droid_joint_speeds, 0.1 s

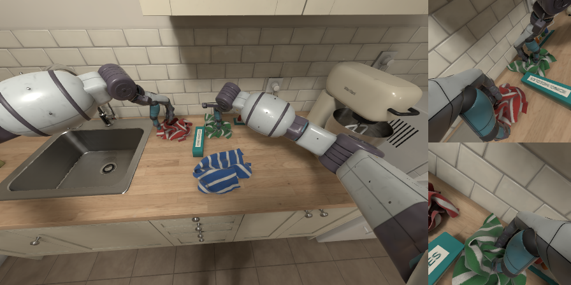R joints 85 32 -65 93 -142 77 -126, 844 -86 950, 0 1 -100, 100 0 0, 21, tips 22 35 153, 29 73 155, 6 78 155. L joints 104 54 -81 107 69 -60 29, 754 178 1047, 1 0 -100, -88 47 0, 60, tips 21 -18 154, 30 -98 154, 6 -99 155. Torso joints 483. Base. Head -5 45. Camera 195 -7 1448, 70 -6 -71, -9 -100 0

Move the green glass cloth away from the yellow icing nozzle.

[0.00, 0.00, 0.00, 0.00, 0.00, 0.00, 0.00, 0.91, 0.000, 0.013, 0.000, 0.000, -0.012, 0.009, 0.000, -0.015, 0.000, 0.00, 0.00, 0.00, 0.00, 0.00, 0.00, 0.00, 0.50, 0.000, 0.000, 0.000, 0.000, 0.000, 0.000, 0.000, 0.000, 0.000, 0.000, 0.000, 0.000, 0.00, 0.00, 0.00]
